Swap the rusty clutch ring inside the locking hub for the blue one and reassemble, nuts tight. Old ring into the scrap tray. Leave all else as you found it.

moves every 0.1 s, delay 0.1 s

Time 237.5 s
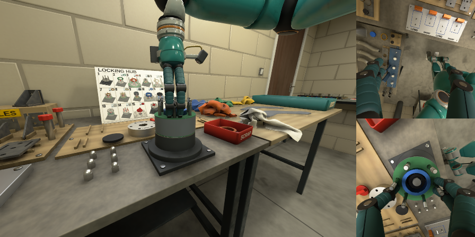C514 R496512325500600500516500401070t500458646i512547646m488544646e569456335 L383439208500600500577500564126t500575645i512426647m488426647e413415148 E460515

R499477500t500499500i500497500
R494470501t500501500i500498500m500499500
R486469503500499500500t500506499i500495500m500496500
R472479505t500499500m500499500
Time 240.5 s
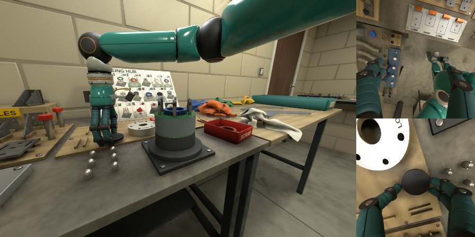C514 R448536336500600500520500402057t500462646i512537647m488536646e522473334 L383439208500600500577500564126t500575645i512426647m488426647e413415148 E460515

Rt500505500i500495500m500495500
Rt500499500i500501500m500495500
Rt500499500m500495500
Rm500495500
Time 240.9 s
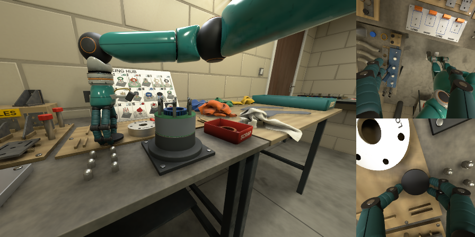C514 R448536336500600500520500402050t500465646i512535647m488531647e522473334 L383439208500600500577500564126t500575645i512426647m488426647e413415148 E460515

Rm500499500
Rt500506499i500496500m500497500
Rt500512498i500492499m500494499
Rt500515496i500489498m500491497
R500497500t500513497m500490497
